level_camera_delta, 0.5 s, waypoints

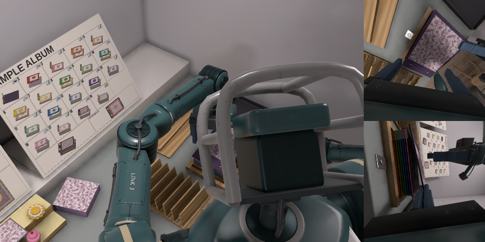R 202 963 901, -96 3 28, -6 -99 -10, 2. L 98 929 859, 8 99 -11, 96 -10 -26, 110. Base. Camera 1037, 0 70 71, 100 0 0

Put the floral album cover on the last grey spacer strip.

R500507500500499500498 B500500500
